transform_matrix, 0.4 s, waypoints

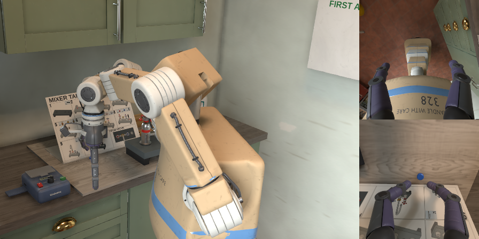R 275 -696 78, -2 1 -100, 89 45 -1, 33, tips 0 -25 146, 0 25 146. L 284 -33 307, 0 0 -100, 0 -100 0, 126, tips 0 75 146, 0 -74 147. Base. Camera 311 1015 864, -23 -91 -35, -97 22 6
right matrix: -0.449 0.894 -0.015 0.275 0.894 0.449 0.006 -0.696 0.012 -0.011 -1.000 0.078; gripper: 0.033; thumb: 0.000 -0.025 0.146; index: 0.000 0.025 0.146
left matrix: 1.000 -0.001 -0.001 0.284 -0.001 -1.000 0.002 -0.033 -0.001 -0.002 -1.000 0.307; gripper: 0.126; thumb: 0.000 0.075 0.146; index: 0.000 -0.074 0.147
base: 0.000 0.000 0.000

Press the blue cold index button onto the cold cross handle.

right matrix: -0.473 0.881 0.000 0.279 0.881 0.473 -0.002 -0.697 -0.002 -0.001 -1.000 0.070; gripper: 0.034; thumb: 0.000 -0.026 0.146
left matrix: 1.000 -0.001 -0.002 0.284 -0.001 -1.000 0.002 -0.032 -0.002 -0.002 -1.000 0.306
base: 0.000 0.000 -0.001
